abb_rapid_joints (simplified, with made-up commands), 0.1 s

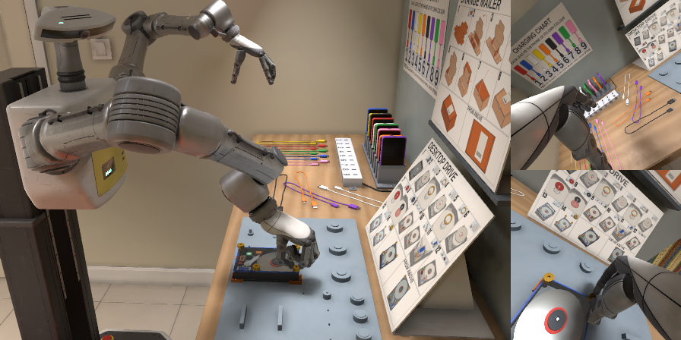R joints 102 62 -113 112 -126 53 -82, 602 -220 50, 3 0 -100, 99 -16 3, 0, tips 18 38 123, 19 62 123, 7 47 74, -11 44 66. L joints 61 119 -36 137 100 -65 47, 451 419 336, 0 0 -100, -100 0 0, 104, tips 9 10 133, 25 -112 135, 6 -113 135, -11 -113 131. Torso joints 643. Base. Camera 604 -1133 662, -9 92 -38, 100 9 -2
T_ROB_R: MoveAbsJ [102.0,62.4,-113.4,111.8,-125.6,53.0,-82.1], v10, fine, tool0;
T_ROB_R: g_MoveTo 0.3;
T_ROB_R: Set_thumb [17.5,37.7,122.5];
T_ROB_R: Set_index [19.1,61.8,123.5];
T_ROB_R: Set_middle [7.2,46.6,74.4];
T_ROB_R: Set_ring [-10.6,44.4,66.0];
T_ROB_L: MoveAbsJ [60.9,119.3,-35.8,136.9,99.7,-64.8,47.5], v10, fine, tool0;
T_ROB_L: g_MoveTo 103.7;
T_ROB_L: Set_thumb [8.8,9.9,133.1];
T_ROB_L: Set_index [24.9,-112.5,134.8];
T_ROB_L: Set_middle [6.5,-112.6,135.3];
T_ROB_L: Set_ring [-11.4,-113.3,131.3];
Set_torso [643.4];
Set_base [0.0,0.0,0.0];

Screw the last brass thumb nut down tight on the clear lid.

T_ROB_R: MoveAbsJ [100.8,53.6,-110.0,106.0,-116.2,74.8,-58.9], v400, fine, tool0;
T_ROB_R: g_MoveTo 0.0;
T_ROB_R: Set_thumb [17.9,42.5,120.7];
T_ROB_R: Set_index [19.8,56.5,121.8];
T_ROB_R: Set_middle [7.1,46.7,74.6];
T_ROB_R: Set_ring [-10.5,43.9,66.6];
T_ROB_L: MoveAbsJ [60.9,119.2,-35.7,136.8,99.7,-65.0,47.5], v10, fine, tool0;
Set_base [0.1,-0.1,0.0];
